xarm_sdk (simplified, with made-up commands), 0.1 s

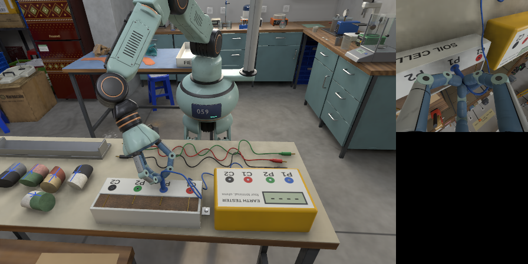R 645 -99 96, 39 46 -80, 47 64 60, 5, tips 0 -9 132, 10 6 133, -9 5 133. Base. Camera 1052 30 516, -83 -6 -56, -6 100 -3
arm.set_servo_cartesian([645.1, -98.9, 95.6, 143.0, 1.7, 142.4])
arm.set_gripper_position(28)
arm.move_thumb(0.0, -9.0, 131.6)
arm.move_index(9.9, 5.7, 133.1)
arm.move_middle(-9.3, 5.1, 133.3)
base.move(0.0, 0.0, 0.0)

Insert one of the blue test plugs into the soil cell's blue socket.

arm.set_servo_cartesian([645.3, -99.0, 84.7, 143.1, 1.7, 142.4])
arm.set_gripper_position(0)
arm.move_thumb(0.0, -7.5, 131.0)
arm.move_index(5.4, 3.0, 130.1)
arm.move_middle(-4.2, 2.9, 130.2)
base.move(-0.2, -0.2, 0.0)
